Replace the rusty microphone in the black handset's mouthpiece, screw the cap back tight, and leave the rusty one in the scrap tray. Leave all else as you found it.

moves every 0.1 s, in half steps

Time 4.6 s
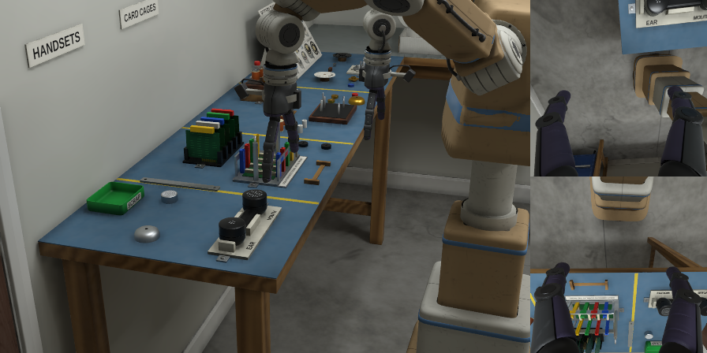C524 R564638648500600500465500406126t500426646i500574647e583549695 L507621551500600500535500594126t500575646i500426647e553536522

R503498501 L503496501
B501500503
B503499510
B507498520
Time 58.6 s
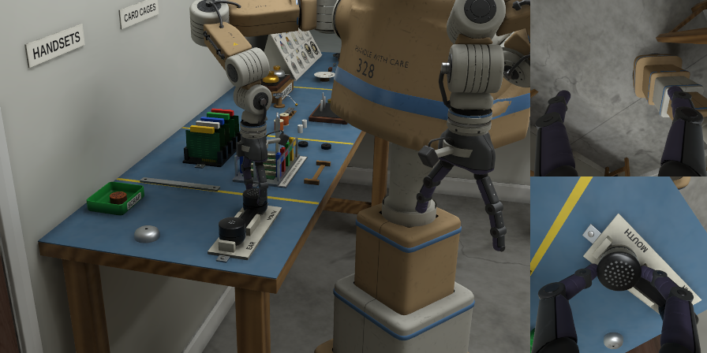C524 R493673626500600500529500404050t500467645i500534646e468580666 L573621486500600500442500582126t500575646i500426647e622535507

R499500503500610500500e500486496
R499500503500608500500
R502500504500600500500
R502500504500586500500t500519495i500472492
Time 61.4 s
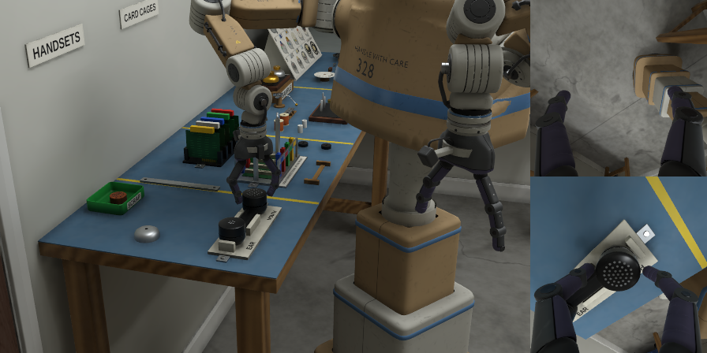C524 R493673626500600500584500555065t500459646i500540646e469571662 L573621486500600500442500582126t500575646i500426647e622535507

R502496504499390498500
R502498504499390498500
R499498503500390500500
R499498503498392501500
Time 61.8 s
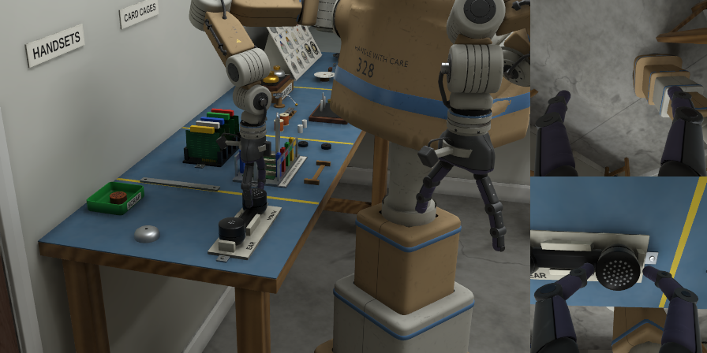C524 R493673626500600500521500598065t500459646i500540646e470569661 L573621486500600500442500582126t500575646i500426647e622535507

R501498502498390501500e500500500
R502498504500390500500
R502498504500390500500
R501496502500392500500e500504500
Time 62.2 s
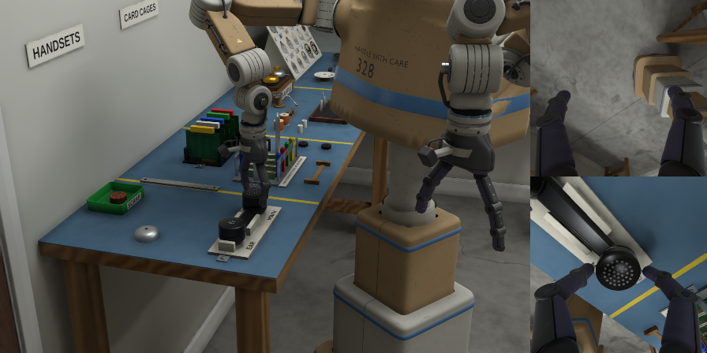C524 R493673626500600500446500584065t500459646i500540646e470569661 L573621486500600500442500582126t500575646i500426647e622535507

R501498502500390500500
R500498504500390500500
R499498503500388500500
R501498502499394498500t500506500i500494501
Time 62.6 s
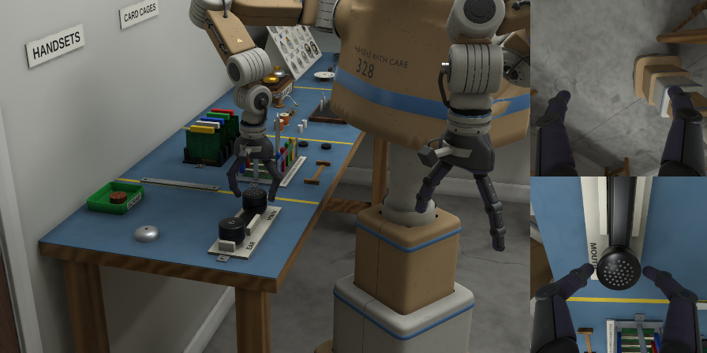C524 R493673626500600500402500521065t500459646i500540646e470568660 L573621486500600500442500582126t500575646i500426647e622535507

R502498504499412498500t500512500i500488501
R502496504500434500500t500508500i500492501
R502498504500464500500t500506499i500491499
R501498502500486500500t500513496i500477494
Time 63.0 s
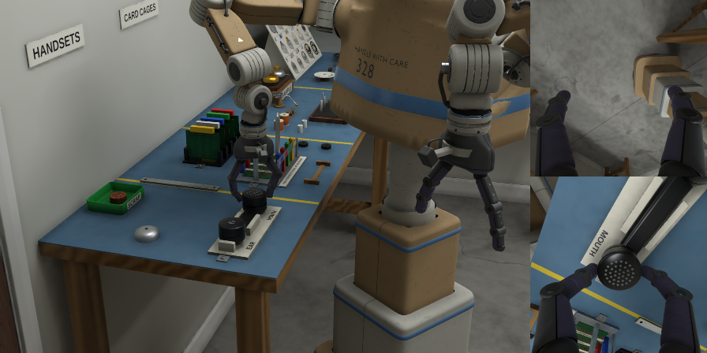C524 R493673626500600501404500473053t500466647i500536647e470567660 L573621486500600500442500582126t500575646i500426647e622535507

Rt500522493i500465488
Rt500523493i500464487
R502498504498506501500t500526492i500463486
R502498504498528501500
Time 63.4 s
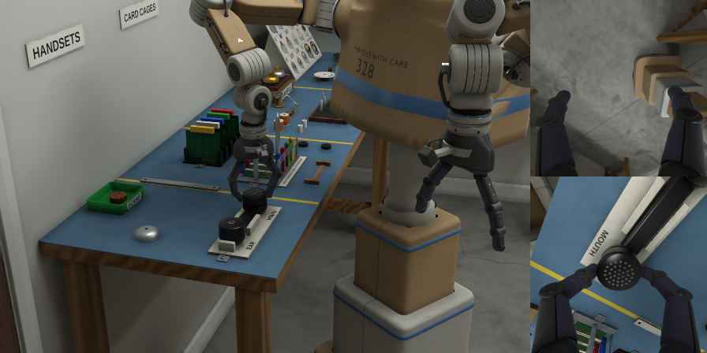C524 R493673626500600500404500473050t500467646i500534646e470567660 L573621486500600500442500582126t500575646i500426647e622535507

R499496503500556500500
R499496503500582500500
R501498502500600500500
R502498504500608500500e496508506
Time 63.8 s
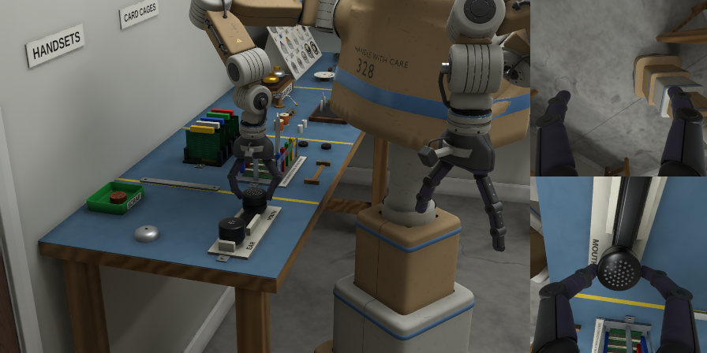C524 R493673626500600500403500525050t500467646i500534646e470569661 L573621486500600500442500582126t500575646i500426647e622535507

R501498502500612500500
R500498504500612500500
R502498504500612500500
R502496504500610500500
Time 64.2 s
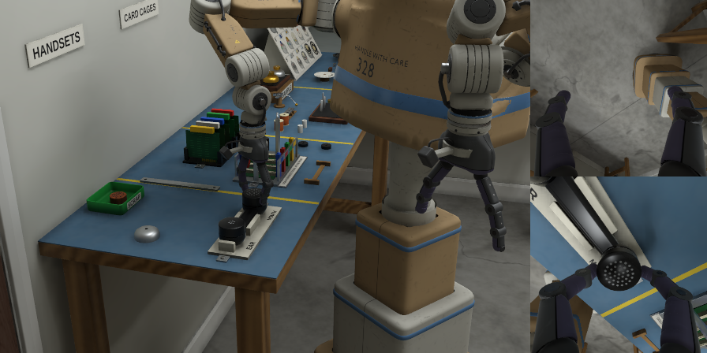C524 R493673626500600500450500587050t500467646i500534646e469572663 L573621486500600500442500582126t500575646i500426647e622535507

R502498504500608500500e498508505
R500498504501608502500
R502498504501610502500
R502496504500610500500
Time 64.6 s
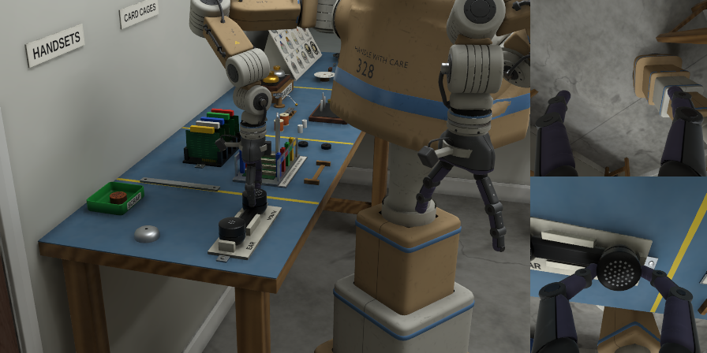C524 R493673626500600500525500597050t500467646i500534646e469574664 L573621486500600500442500582126t500575646i500426647e622535507

R500498504500610500500
R500498504500608500500e498508501
R502498504500612500500
R502498504500612500500
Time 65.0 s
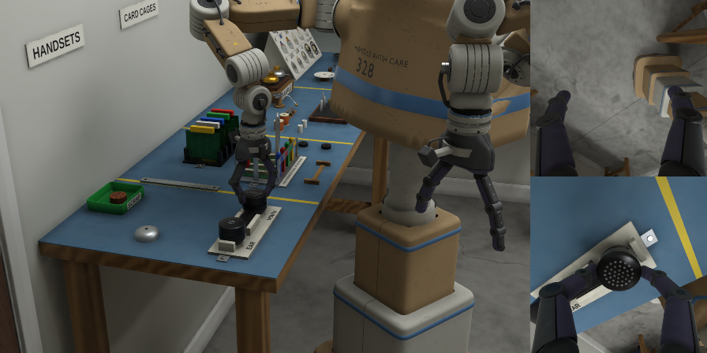C524 R492673626500600500587500550050t500467646i500533646e468576665 L573621486500600500442500582126t500575646i500426647e622535507

R502496504500610500500
R502496504500610500500
R502498504500608500500e499506503
R502498504500610500500
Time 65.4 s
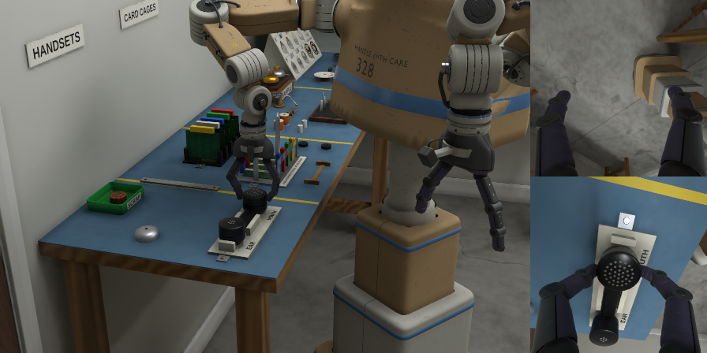C524 R492673626500600500597500475050t500467646i500534646e468579666 L573621486500600500442500582126t500575646i500426647e622535507

R502496504500612500500e500504500
R502496504500612500500e500490496
R502498504500612500500
R502498504500610500500
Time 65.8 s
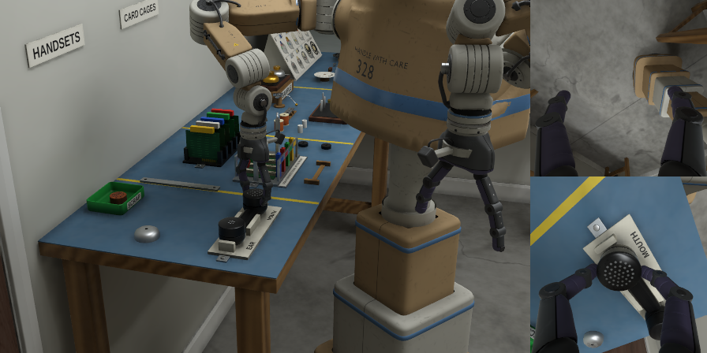C524 R493673626500600500550501413050t500467646i500534646e468579665 L573621486500600500442500582126t500575646i500426647e622536507

R502498504499610498500
R500496504500610500500e499500503
R500496504500608500500e501486493
R501496502500600500500
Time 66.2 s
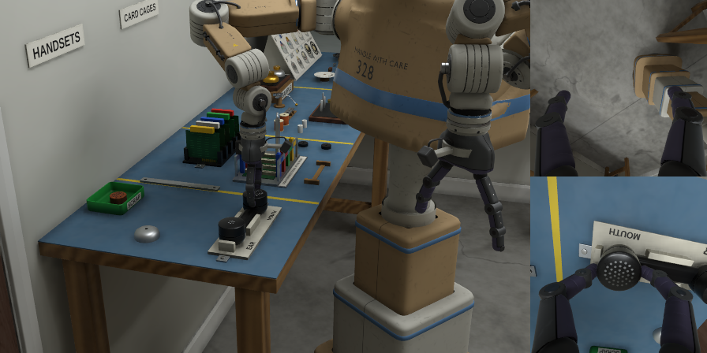C524 R493673626500600501476501403050t500467646i500534646e468579666 L573621486500600500442500582126t500575646i500426647e622536507

R501498502498588501500t500519495i500471492
R501498502498552501500t500507499i500490499
R500496504500520500500t500499500i500501500
Rt500497500i500503500
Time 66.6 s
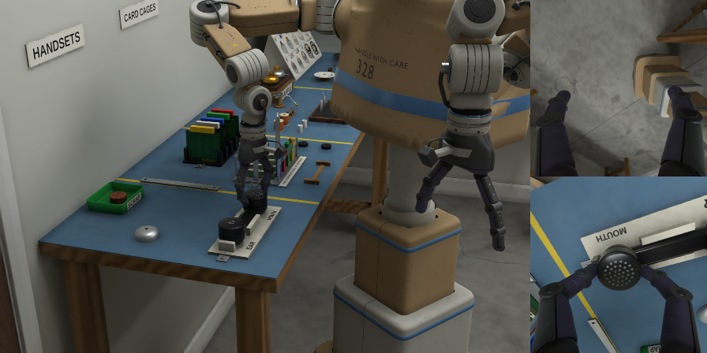C524 R493673626500600500439500421052t500466646i500535647e468580666 L573621486500600500442500582126t500575646i500426647e622536507

Rt500495500i500504500
R501498502t500493500i500506500
Rt500495500i500504500
hold
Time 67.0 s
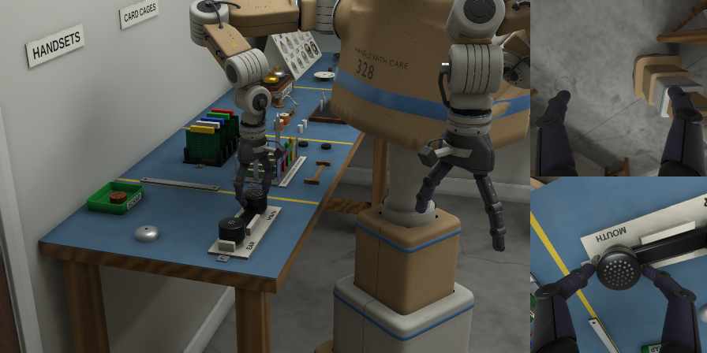C524 R493673626500600500438500421064t500459646i500540647e468580666 L573621486500600500442500582126t500575646i500426647e622536507

R502498504500492500500
R502498504500456500500e501488497
R501498502500416500500
R501498502498392501500
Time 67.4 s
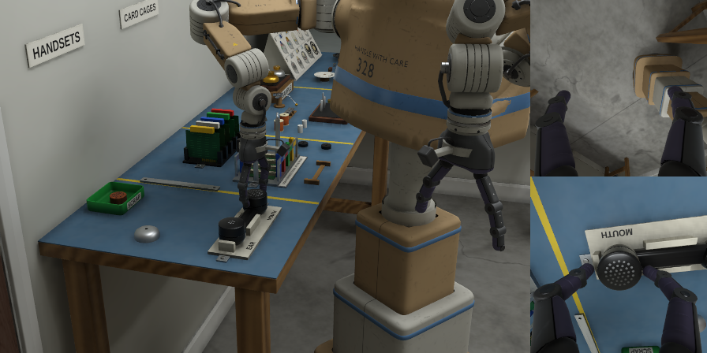C524 R493673626500600501464501407065t500459646i500541647e468578665 L573621486500600500442500582126t500575646i500426647e622535507

R501498502498388501500
R502496504500390500500
R502498504500390500500e501486493
R501498502500388500500
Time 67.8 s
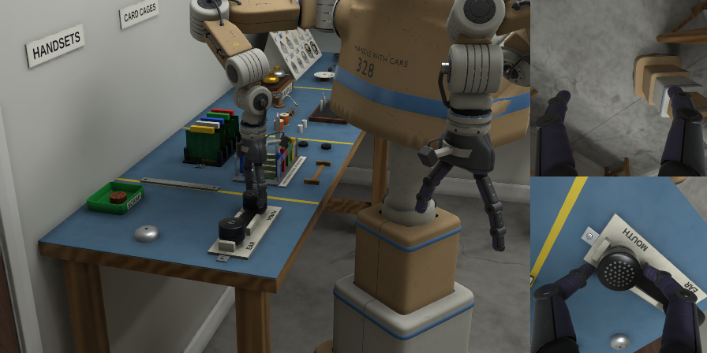C524 R493673626500600500541500409065t500459646i500541647e468576665 L573621486500600500442500582126t500575646i500426647e622535507

R499498503500388500500
R502498504500390500500
R502498504500390500500e504484489
R501496502500388500500
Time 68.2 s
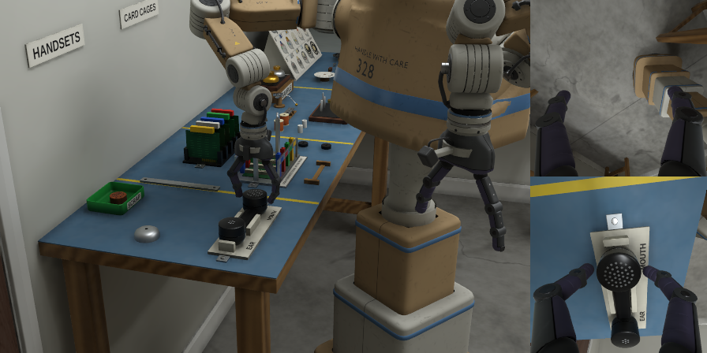C524 R493673626500600500594500467065t500459646i500541647e469574663 L573621486500600500442500582126t500575646i500426647e622535507

R499498503500390500500
R502498504500390500500
R502498504500388500500
R502498504500388500500e504484489
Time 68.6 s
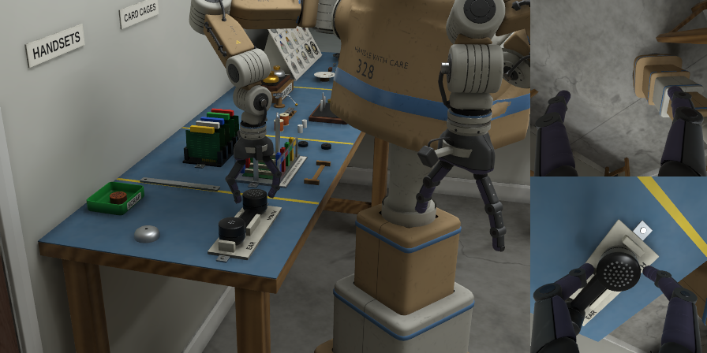C524 R493673626500600500590500543065t500459646i500541647e469572662 L573621486500600500442500582126t500575646i500426647e622535507

R501498502500388500500
R501498502500390500500
R502498504500388500500e500504500
R500496504497390499500
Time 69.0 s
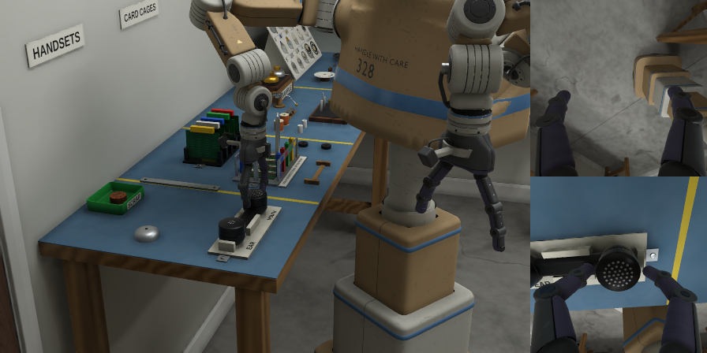C524 R493673626500600501532500595065t500459646i500541647e470569661 L573621486500600500442500582126t500575646i500426647e622535507

R500498504499390498500
R501498502500388500500
R500498500498388501500e500510500
R501498502498390501500
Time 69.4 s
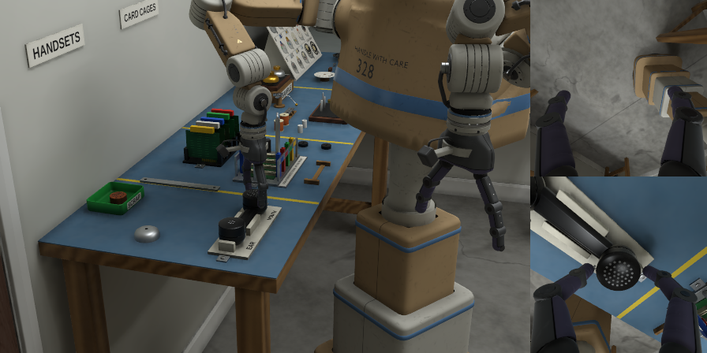C524 R493673626500600500455500589065t500459646i500541647e470569661 L573621486500600500442500582126t500575646i500426647e622535507

R500498504500388500500
R502498504500388500500
R501498502500388500500e497502503
R502498504500390500500
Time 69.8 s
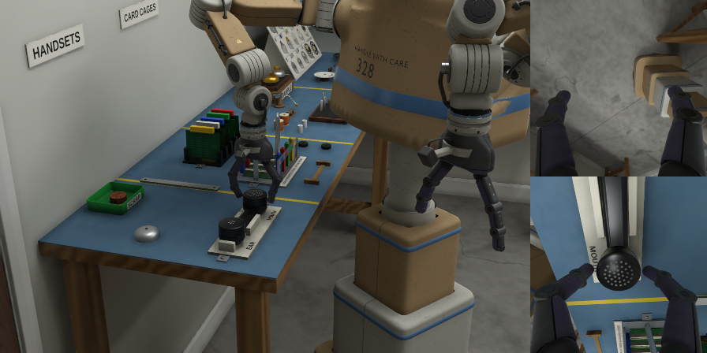C524 R493673626500600500405500531065t500459646i500541647e470569661 L573621486500600500442500582126t500575646i500426647e622535507

R502498504500392500500t500506500i500494500
R502498504500410500500t500512500i500488500
R501498502500434500500t500512500i500488500
R499498503500462500500t500503499i500495499
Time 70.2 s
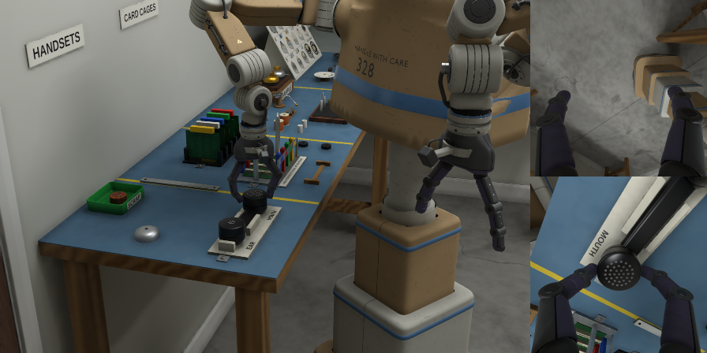C524 R493673626500600500405500468053t500465646i500535647e470569660 L573621486500600500442500582126t500575646i500426647e622535507

Rt500511497i500482495
Rt500520494i500469490
Rt500525493i500465488
R502496504500506500500t500526492i500464487
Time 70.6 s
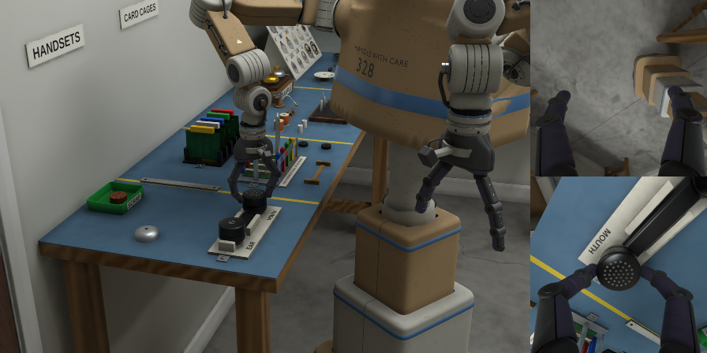C524 R492673626500600500407500462051t500466646i500534646e470568660 L573621486500600500442500582126t500575646i500426647e622535507

R502496504500528500500
R502496504500556500500
R501498502498584501500
R501498502498600501500
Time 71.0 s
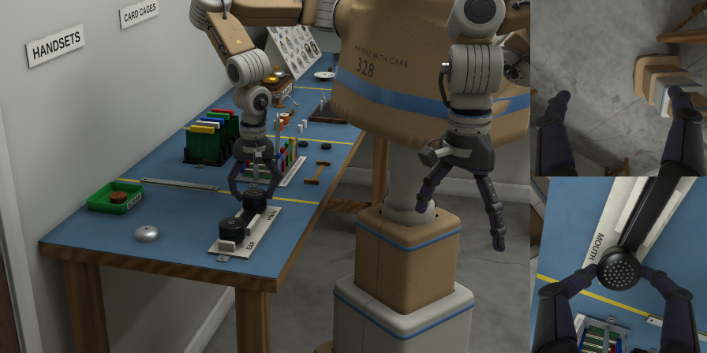C524 R493673626500600500400500498050t500466645i500534646e470570661 L573621486500600500442500582126t500575646i500426647e622535507

R502498504500606500500
R502498504500608500500e499508503
R502498504500610500500
R501496502500612500500
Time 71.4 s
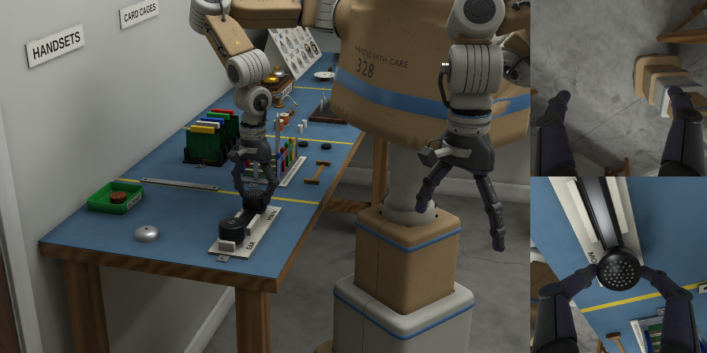C524 R493673626500600500426500568050t500466645i500534646e469572663 L573621486500600500442500582126t500575646i500426647e622535507

R501496502500610500500
R500498504500612500500
R502498504500612500500
R500498504500610500500e499508503 Le493500499
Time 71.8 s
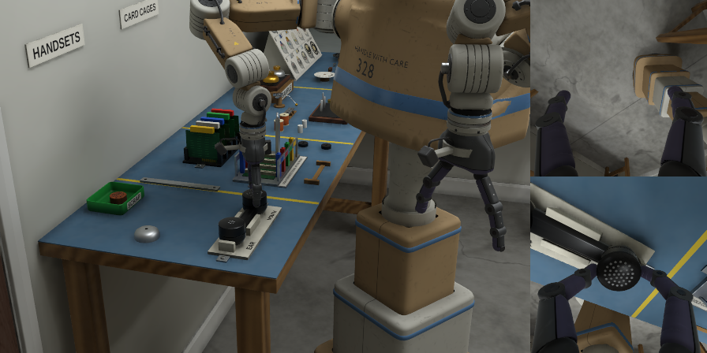C524 R493673626500600500496500600050t500466645i500534646e469575664 L573621486500600500442500582126t500575646i500426647e622535507

R500498504500610500500
R502498504501610502500
R502498504501612502500
R502498504500610500500
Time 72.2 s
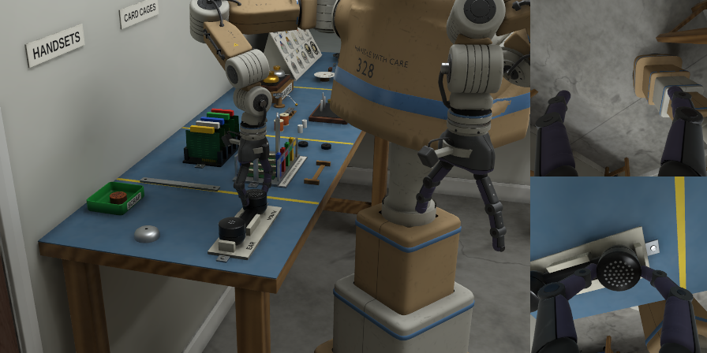C524 R493674626500600500568500573050t500466645i500534646e468578665 L573621486500600500442500582126t500575646i500426647e622535507

R502498504500610500500e499506503
R502496504500610500500
R502496504500610500500
R502496504500612500500
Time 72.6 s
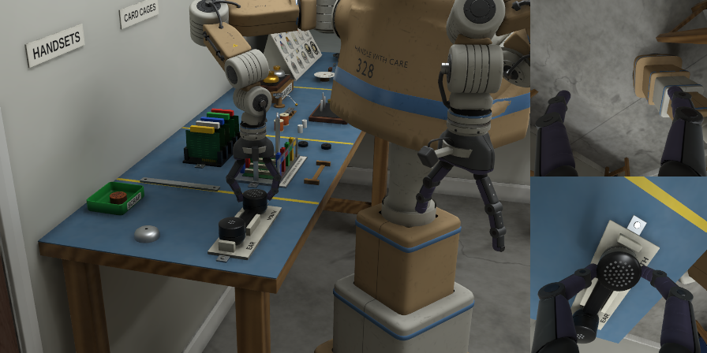C524 R493674625500600500600500503050t500466645i500534646e468580666 L573621486500600500442500582126t500575646i500426647e622535507

R500498504500610500500e501496497
R500498504500612500500
R502496504500610500500e501498497
R502498504500610500500
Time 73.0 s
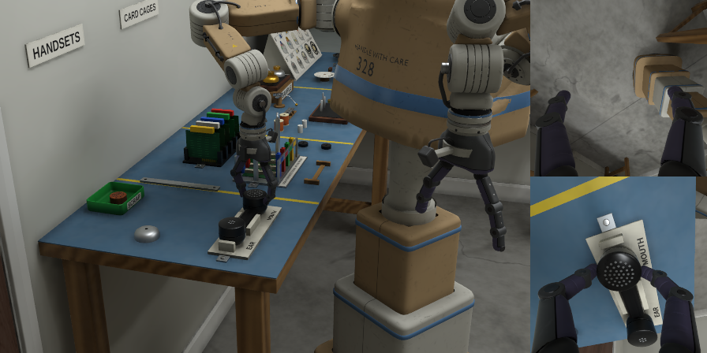C524 R493674626500600500573500431050t500467645i500534646e468580666 L573621486500600500442500582126t500575646i500426647e622535507

R502498504500600500500e500506500
R502498504500590500500e500490496
R502496504500580500500
R501496502500572500500
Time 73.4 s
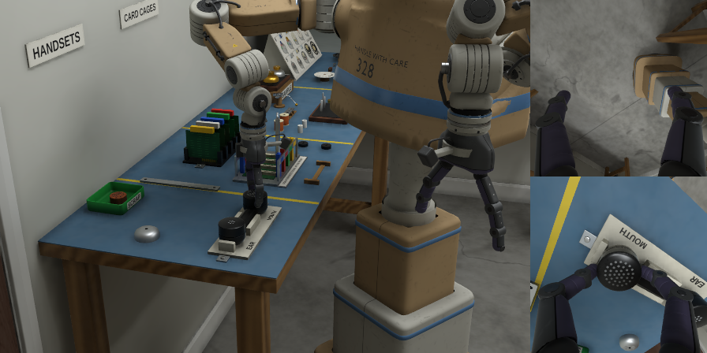C524 R493674626500600500516500401050t500467645i500534646e468579665 L573621486500600500442500582126t500575646i500426647e622535507

R500498504500564500500e500500500
R500498504498560501500
R499498503500556500500
R499498503500554500500
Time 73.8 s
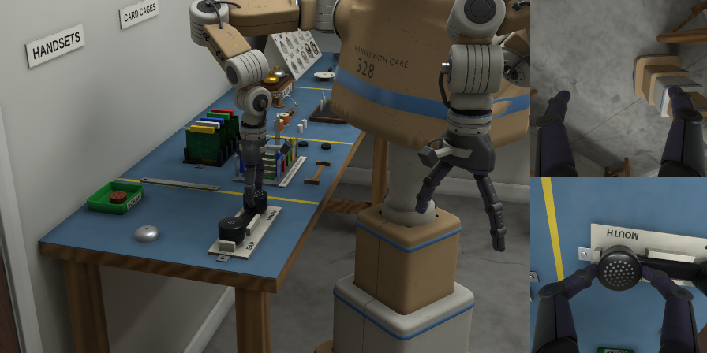C524 R493674626500600500474500404050t500467645i500534646e468580666 L573621486500600500442500582126t500575646i500426647e622535507

R501498502500536500500
hold
hold
hold
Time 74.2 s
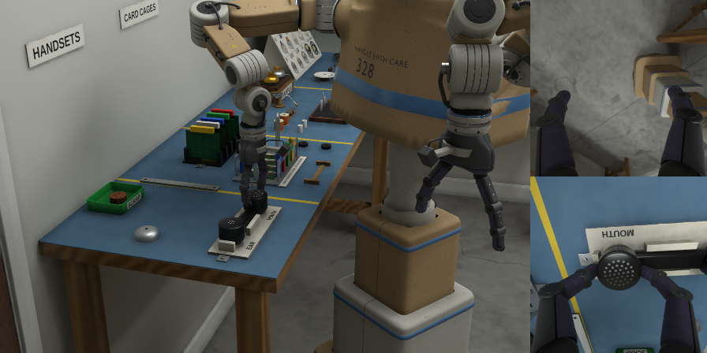C524 R493674626500600500461500408050t500467645i500534646e468580666 L573621486500600500442500582126t500575646i500426647e622535507

Rt500513498i500481496
Rt500501500i500499500
Rt500498500i500502500
Rt500496500i500504500
Rt500495500i500505500
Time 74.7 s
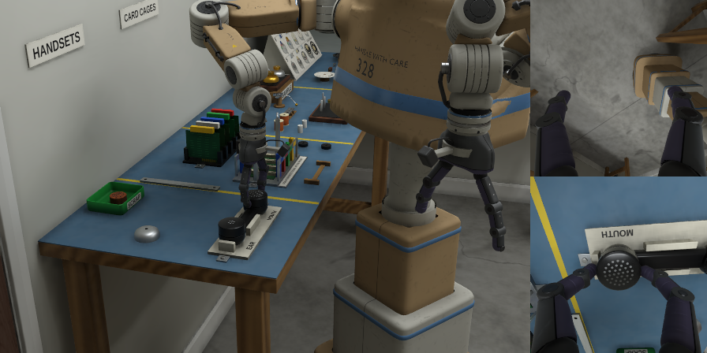C524 R492674626500600500459500409056t500464646i500536646e468580666 L573621486500600500442500582126t500575646i500426647e622535507

Rt500494500i500505500
Rt500497500i500503500
hold
R502488504
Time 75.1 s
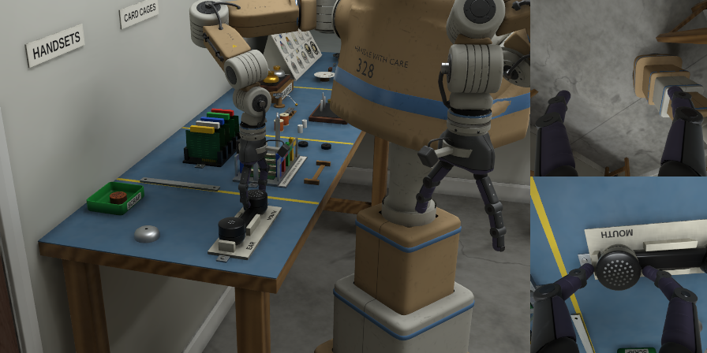C524 R492674626500600500459500409064t500459646i500540646e468580666 L573621486500600500442500582126t500575646i500426647e622535507

R502472504e499476498
R502448504t500488500i500512500e500450500 Le493502499
R502422504t500476500i500524500e504422500
R501406502t500467500i500531500e506412508
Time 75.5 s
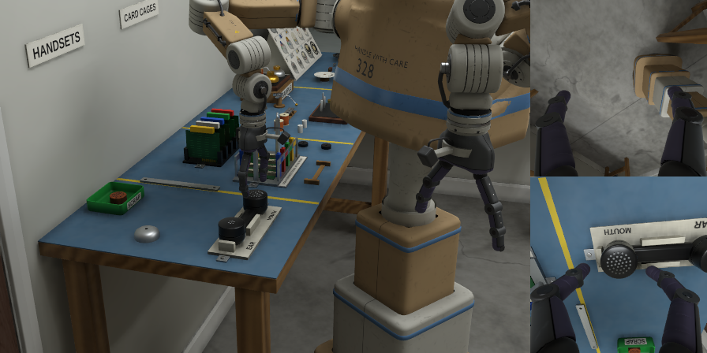C524 R493664626500600500459500409084t500449646i500550647e468570666 L573621486500600500442500582126t500575646i500426647e622535507

R501404502t500479501e512408512
R502414504t500491500i500514499e518420510
R502436504t500496499
R502460504
